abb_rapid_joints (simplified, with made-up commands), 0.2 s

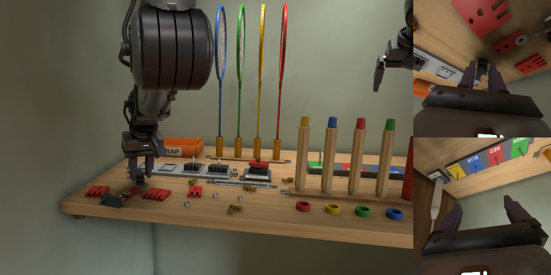R joints -2 19 0 123 -68 -79 88, 460 -256 268, 57 -8 -82, 16 99 2, 94. L joints -23 -10 23 102 7 -56 4, 309 401 36, 30 22 -93, -59 81 0, 31. Torso joints 535. Base. Camera -450 80 318, 96 18 -22, 19 -98 1
T_ROB_R: MoveAbsJ [-1.9,19.2,-0.4,123.1,-68.3,-78.5,87.9], v10, fine, tool0;
T_ROB_R: g_MoveTo 94.0;
T_ROB_L: MoveAbsJ [-22.5,-10.1,23.3,102.3,7.0,-55.9,4.3], v10, fine, tool0;
T_ROB_L: g_MoveTo 31.1;
Set_torso [534.6];
Set_base [0.0,0.0,0.0];

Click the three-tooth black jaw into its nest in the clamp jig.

T_ROB_R: MoveAbsJ [-1.9,19.2,-0.5,123.1,-68.2,-78.5,87.9], v10, fine, tool0;
T_ROB_L: MoveAbsJ [-23.1,-8.8,24.5,105.5,1.5,-60.4,2.1], v100, fine, tool0;
Set_base [0.1,0.0,0.0];
